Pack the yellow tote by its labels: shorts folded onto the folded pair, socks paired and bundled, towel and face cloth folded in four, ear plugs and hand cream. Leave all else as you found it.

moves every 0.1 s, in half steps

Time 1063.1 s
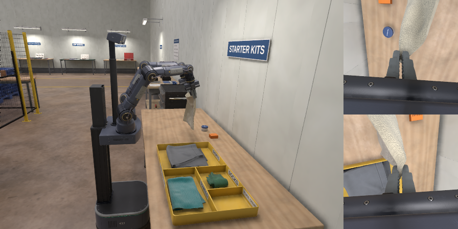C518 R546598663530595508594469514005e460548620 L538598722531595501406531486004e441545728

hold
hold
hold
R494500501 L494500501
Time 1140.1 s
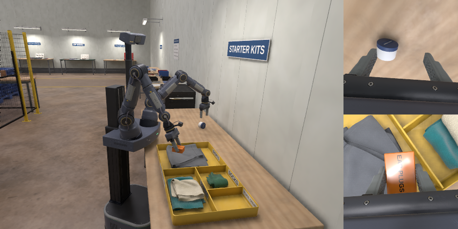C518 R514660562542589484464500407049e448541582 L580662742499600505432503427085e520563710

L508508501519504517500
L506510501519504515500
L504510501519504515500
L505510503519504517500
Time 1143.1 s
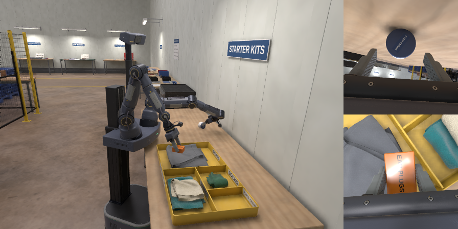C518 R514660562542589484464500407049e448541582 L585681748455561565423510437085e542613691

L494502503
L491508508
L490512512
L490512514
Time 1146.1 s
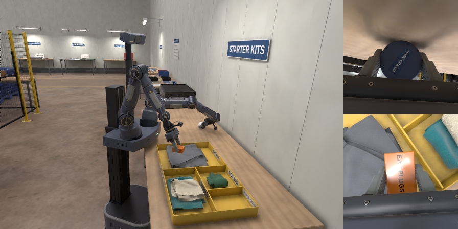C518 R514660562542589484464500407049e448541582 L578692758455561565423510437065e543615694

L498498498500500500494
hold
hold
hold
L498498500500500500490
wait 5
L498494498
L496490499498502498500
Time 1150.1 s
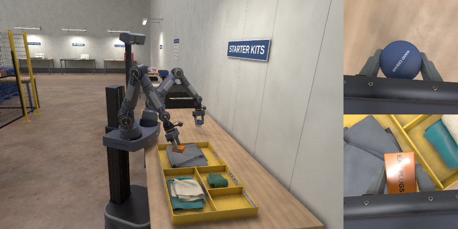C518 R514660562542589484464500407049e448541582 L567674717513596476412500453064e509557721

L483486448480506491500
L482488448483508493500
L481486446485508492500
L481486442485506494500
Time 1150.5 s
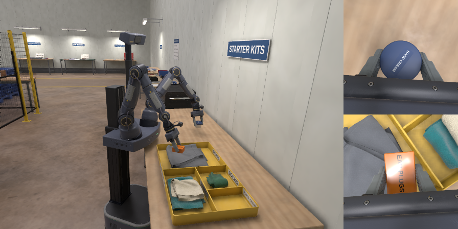C518 R514660562542589484464500407049e448541582 L563671706517591463409500458064e505556725

L480486438485506494500
L480484436485508492500e492494503
L480484438485508494500
L482486440485506494500
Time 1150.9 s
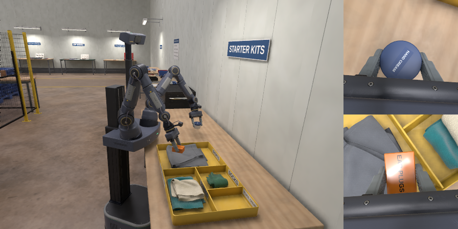C518 R514660562542589484464500407049e448541582 L559668692519586452407499463064e503554726

L483488444487506494500
L484488452489506496500
L485488460491504497500
L489492471493502497500
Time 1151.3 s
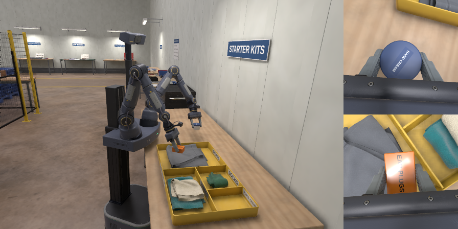C518 R514660562542589484464500407049e448541582 L556666681519581444406499467064e502555727

L493494479495502497500
L496496486498502498500
hold
hold
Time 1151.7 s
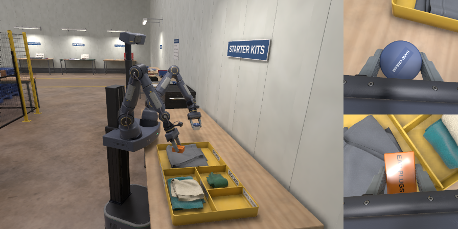C518 R514660562542589484464500407049e448541582 L556666678520579442405500468064e503555728

L496496501
hold
L498498500
B501496502
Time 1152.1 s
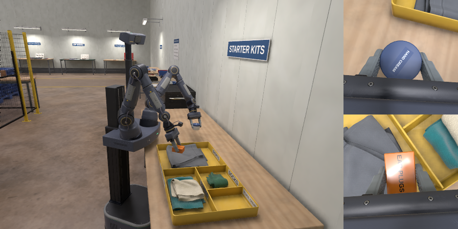C518 R513660562542589484464500407049e448541582 L556666678520579442405500468064e502555728

B503489504
B505481507
B508473511
B510465514
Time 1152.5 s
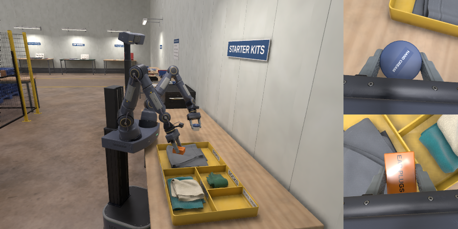C518 R515660556543589484466500406049e449541574 L554666673521579442406500466064e500555721

B511459517
B513453519
B515449521
B517442524
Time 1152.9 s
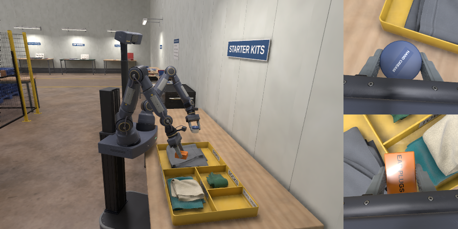C518 R518660540544589487472500404049e452541555 L551666660524579444408500460064e494555705

B518438525
B519436526
B519434527
B519435526
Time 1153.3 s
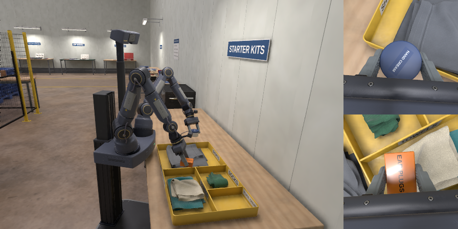C518 R525660518544589491479500402049e458541528 L549666640529579446412500453064e488555681

B519434527
B519435526
B519436526
B518437526
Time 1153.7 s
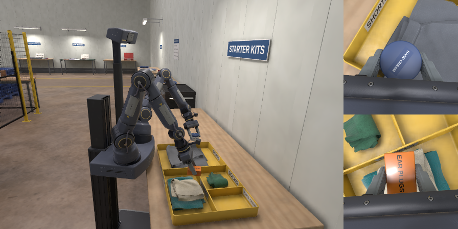C518 R533660500545589494486500401049e466541501 L547666623532579448415500447064e484555656

B517442524
B516446521
B514451520
B511459517
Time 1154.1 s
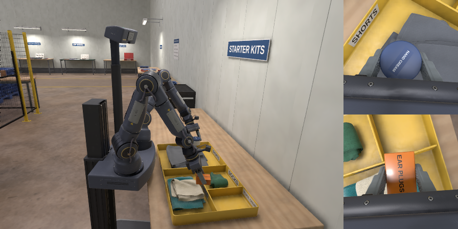C518 R543660479545589497494500400049e474541479 L548666603536579451420500440064e482555635

B509465514
B508471511
B506480508
B504488505
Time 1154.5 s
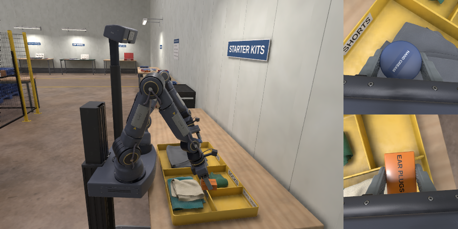C518 R548660470545589499498500400049e479541468 L548666594538579452422500438064e481555623

hold
hold
hold
hold
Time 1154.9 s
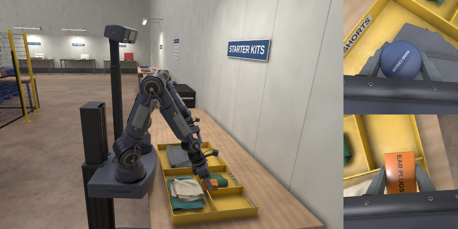C518 R548660470546589499498500400049e480541467 L548666594538579452422500437064e481555622

hold
R502500502
R507500507500498500500
R516504514500496500500
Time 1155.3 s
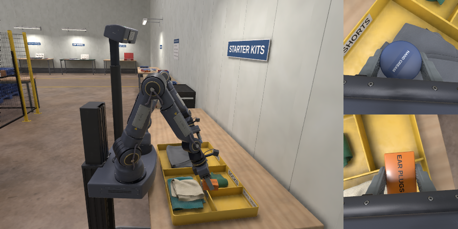C518 R549660471545589499499500400049e481541467 L548666594538579452422500437064e481555622

R527506518500494500500
R532512523500492500500
R534516525502490500500
R532520523502490498500
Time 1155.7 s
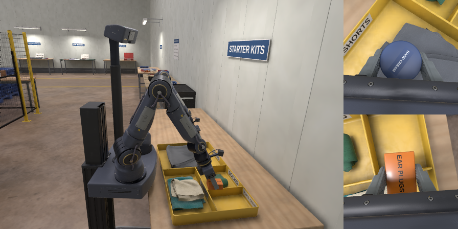C518 R556663476545589502505500400049e488545468 L548666594538579452422500437064e481555622

R527522518500492498500
R523524515500490500500
R520526513500490500500
R515534508500494500500
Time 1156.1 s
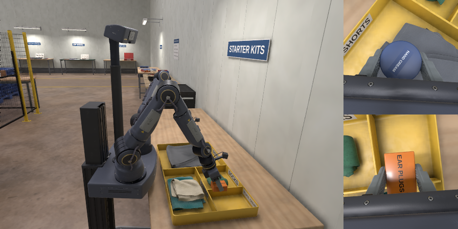C518 R562669480545589505512500401049e496549469 L548666594538579452422500437064e481555622

R511540506500496500500
R509544505
R507546505500496498500
R502542502
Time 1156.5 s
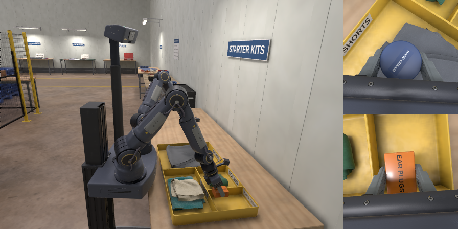C518 R565679481545589506515500401049e504556474 L548666594538579452422500437064e481555622

R500538500
R500536498
R498534500
R498530498
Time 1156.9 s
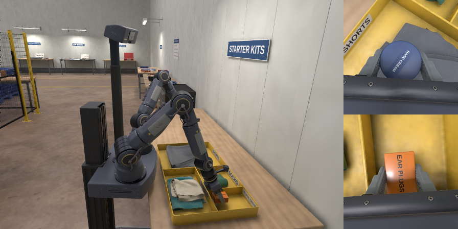C518 R565687481545589507515500401049e510562479 L548666594538579452422500437064e481555622

R498526498
R498520498
R498516498
R498512498
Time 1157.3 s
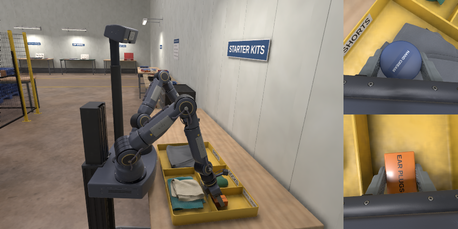C518 R565692481545589507515500401049e514566481 L548666594538579452422500437064e481555622

R498508498
hold
R498502498
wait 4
R498502498500500500514
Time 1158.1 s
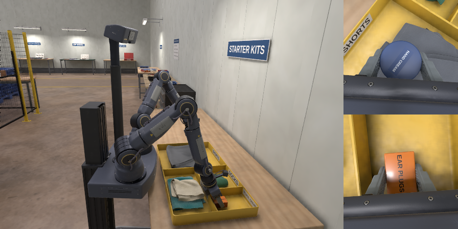C518 R565693481545589507515500401049e514566481 L548666594538579452422500437064e481555622

hold
hold
hold
hold
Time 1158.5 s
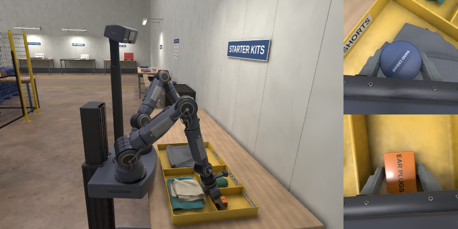C518 R565694481545589506515500401063e515567481 L548666594538579452422500437064e481555622

hold
hold
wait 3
R500498498
hold
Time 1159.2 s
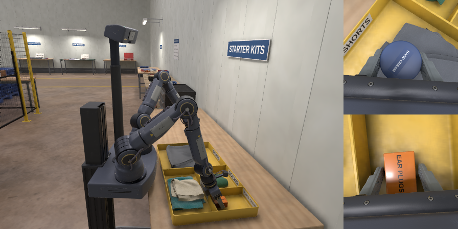C518 R565694481545589506515500401063e515567481 L548666594538579452422500437064e481555622

hold
hold
R498486498
R496472499
R494458499
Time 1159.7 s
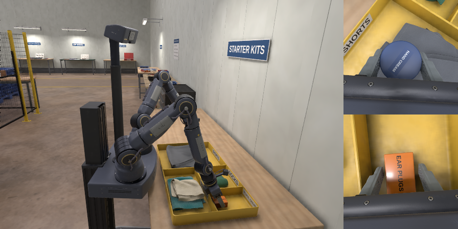C518 R565691481545589506515500401063e513564480 L548666594538579452422500437064e481555622

R494450499
R491448497
R489448496
R485448494
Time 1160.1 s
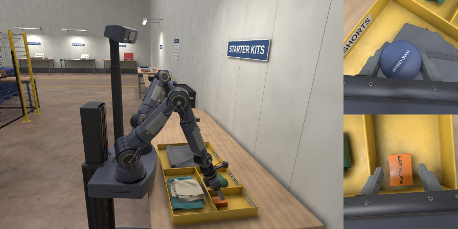C518 R564679481545589506515500401063e504556474 L548666594538579452422500437064e481555622

R483452495
R485458492
R487468494
R491482497
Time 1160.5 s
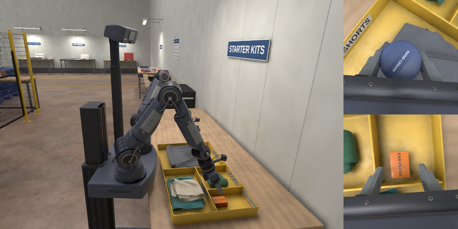C518 R560670480545589507515500401063e496550469 L548666594538579452422500437064e481555622

hold
hold
hold
R493496495500500502500 L499498496
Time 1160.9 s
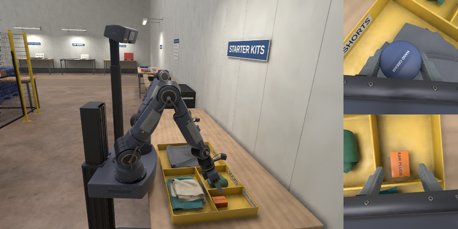C518 R560670480545589507515500401063e496549468 L548666594538579452422500437064e481555622

R489490494 L502496489
R480484489501500506500 L507496481
R469478487499500508500 L510496474
R463472482498500511500 L516496463500498500500
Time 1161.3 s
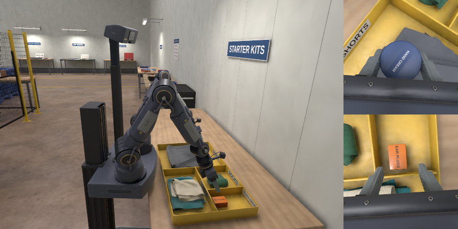C518 R555666477540591506515500401063e491547463 L551665589538579452422500437064e483555622

R459470482498500512500 L519496454
R458474478498500512500e460490454 L524496446
R458476480498498512500e461492462 L527496441500498498500
R458476478498500512500 L529496439
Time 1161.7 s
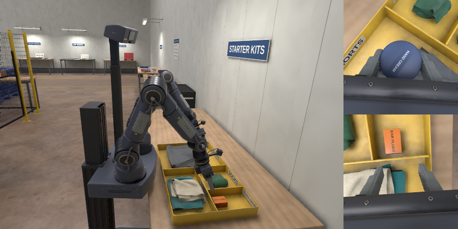C518 R546660473531595505516500401063e481545454 L556665577539579453423500436064e488555618

R454478481498500512500 L526496437500498500500
R454482481500500512500 L526496437500498500500
R454482481500500512500 L528496435
R456484481498500512500 L527496439500498498500
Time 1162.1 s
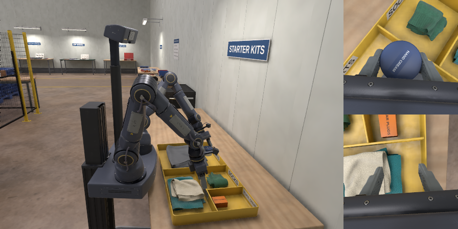C518 R537656469523597504515501401063e472542450 L563665563540579453424500435064e495556612

R454486479496500515500 L524496437500496500500
R450488480496500515500 L524496435
R452490479498500514500 L522496436
R450490480499500516500 L522498434500498498500
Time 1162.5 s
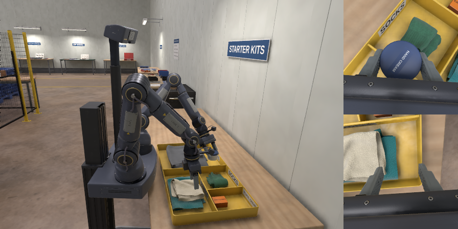C518 R526654464512599502515500401063e465541448 L568665549540579454425500434064e502557603

R450492480496500515500 L520498436
R452494481496500515500 L520498436
R459494484498500512500 L518498434500498500500
R470496489499500508500 L519498432
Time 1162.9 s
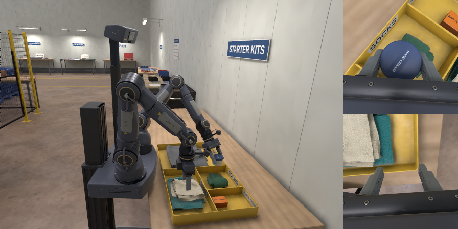C518 R517652460502600500515500401063e460540448 L573665534541579454426500433064e507558591

R481498493499500506500 L519498432
L519498432
R496498499 L517498432
R498498500 L517498432500498500500e506508422
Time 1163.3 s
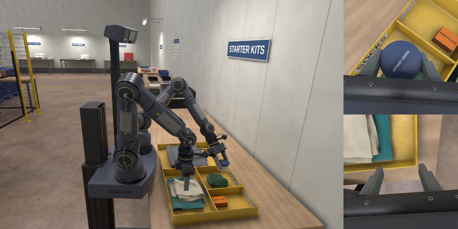C518 R515652459500600500515500401063e459540448 L578665519541579455426500433064e510559576

L517500432e503510418
L517500432500498498500e500514423
L517500432
L516500435
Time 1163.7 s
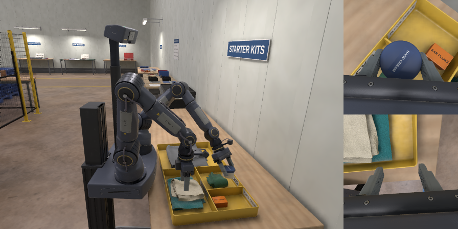C518 R516652459500600500515500401063e459541448 L582665503542579455427500432064e510562559

L514500435500498500500
L514500435
L514500439
L515502441
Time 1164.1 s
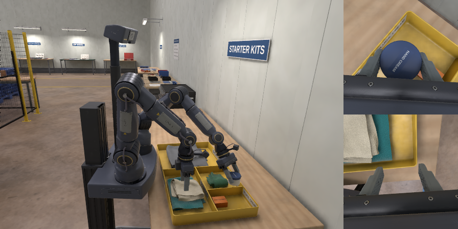C518 R516652459500600500515500401063e459540448 L586666489542579456427500431064e508567544

L513506443
L510516452
L508524460
L505526469
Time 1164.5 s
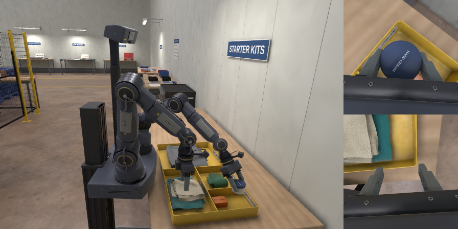C518 R516652459500600500515500401063e459540448 L588671478542579456427500431064e508575534

L503520479
L502514488
L501506494
hold
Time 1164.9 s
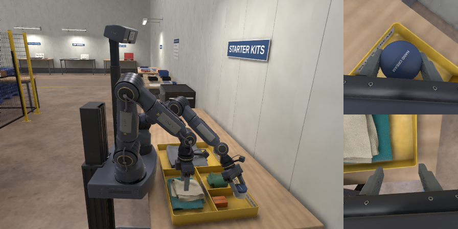C518 R516652459500600500515500401063e459540448 L589674475542579456427500431064e509579531

L498498500
hold
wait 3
L497498505
R497498505 L497498507
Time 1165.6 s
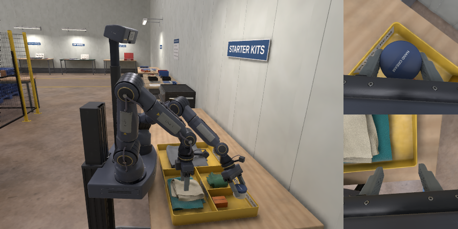C518 R516652459500600500515500401063e459540448 L589674475542579456427500431064e509579531

hold
hold
hold
L498504502
L498512502
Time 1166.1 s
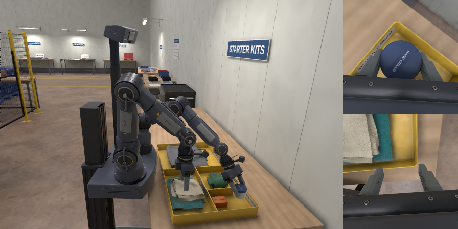C518 R515652460500600500515500401063e459540448 L589674476542579456427500431064e509580531

L498522502
L498528500
L498530500
L498530502
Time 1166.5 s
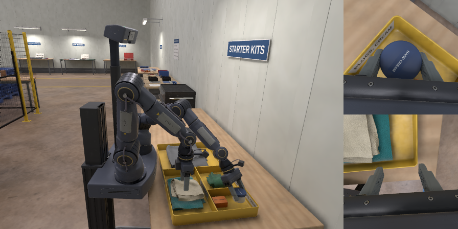C518 R515652460500600500515500401063e459540448 L589681476542579456427500431064e512583531

L498526502
L498522502
L498520502
L496518503
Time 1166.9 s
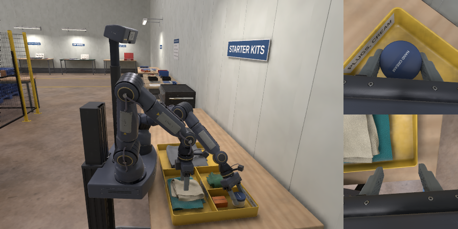C518 R515652460500600500515500401063e459540448 L589686476542579456428500431064e514587532

L496514503
L498514502
L498510502
L498506502
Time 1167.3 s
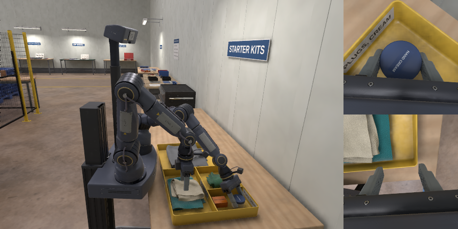C518 R515652460500600500515500401063e459540448 L589690476542579456427500431064e516590532

L498504502
hold
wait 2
L498500502
L498500502500498500510
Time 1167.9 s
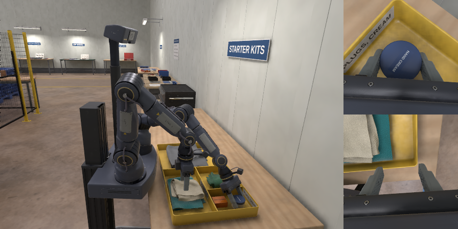C518 R515652460500600500515500401063e459540448 L589691476542579456428500431064e516590532

L498502502500498500508
hold
hold
hold
R498498502 L498496500
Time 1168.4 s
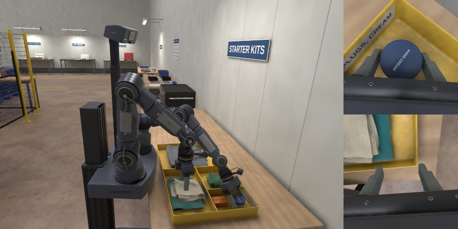C518 R516652460500600500515500401063e459540448 L589692476543579456428500431072e516591532

L498496500498500500506
hold
hold
hold
